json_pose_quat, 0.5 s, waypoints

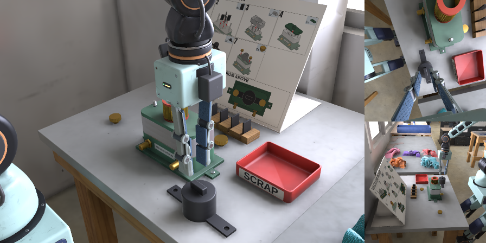R 321 -140 112, 0 -1 -100, 100 -1 0, 28. Camera -55 -538 513, 57 64 -51, 73 -68 -5
{"arm": {"position": [0.321, -0.140, 0.112], "rotation": [0.001, 0.709, 0.705, -0.003], "gripper": 0.028}}

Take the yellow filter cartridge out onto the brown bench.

{"arm": {"position": [0.386, -0.035, 0.186], "rotation": [-0.001, 0.706, 0.708, -0.003], "gripper": 0.066}}
